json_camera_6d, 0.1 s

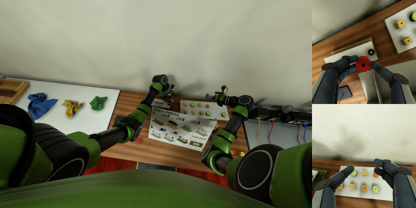R 408 -68 849, -4 -32 95, 100 -4 2, 45, tips 0 -32 145, 12 31 147, -12 31 147. L 85 -32 928, 1 33 94, 80 56 -21, 25, tips 0 22 144, 12 -20 146, -12 -21 146. Base. Camera 956, 0 -48 -88
{"right": {"position": [0.408, -0.068, 0.849], "rotation": [-0.033, -0.948, -0.318, 0.999, -0.042, 0.023], "gripper": 0.045, "thumb": [0.000, -0.032, 0.145], "index": [0.012, 0.031, 0.147], "middle": [-0.012, 0.031, 0.147]}, "left": {"position": [0.085, -0.032, 0.928], "rotation": [0.598, -0.757, 0.263, 0.802, 0.561, -0.207], "gripper": 0.025, "thumb": [0.000, 0.022, 0.144], "index": [0.012, -0.020, 0.146], "middle": [-0.012, -0.021, 0.146]}, "base": [0.000, 0.000, 0.000]}

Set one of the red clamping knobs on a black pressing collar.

{"right": {"position": [0.408, -0.068, 0.848], "rotation": [-0.033, -0.948, -0.318, 0.999, -0.043, 0.023], "gripper": 0.046, "thumb": [0.000, -0.032, 0.145], "index": [0.012, 0.031, 0.147], "middle": [-0.012, 0.031, 0.147]}, "left": {"position": [0.102, -0.019, 0.939], "rotation": [0.479, -0.785, 0.393, 0.878, 0.431, -0.209], "gripper": 0.010, "thumb": [0.000, 0.004, 0.138], "index": [0.012, -0.005, 0.140], "middle": [-0.012, -0.005, 0.140]}, "base": [0.000, 0.000, 0.000]}
